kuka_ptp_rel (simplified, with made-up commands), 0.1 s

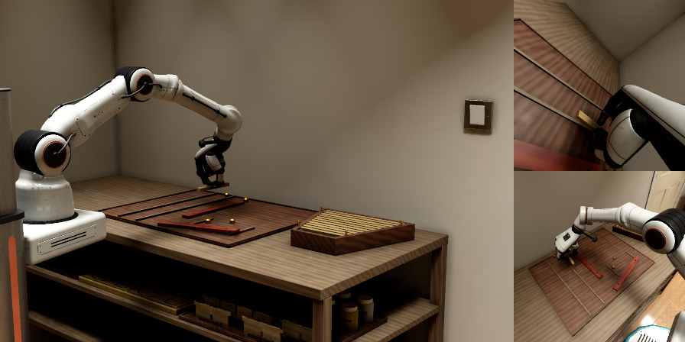R joints 15 55 59 25 67 -126, 819 -65 891, 18 -7 -98, 39 92 0, 0, tips 25 51 155, 26 80 157, 9 63 89, -14 60 80, -31 59 72. Torso joints 530. Base. Camera -1377 -1426 1414, 87 47 -18, 47 -88 0

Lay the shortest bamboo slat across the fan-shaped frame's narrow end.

PTP_REL {A1 1.53, A2 -2.32, A3 2.97, A4 0.48, A5 -1.39, A6 1.28}
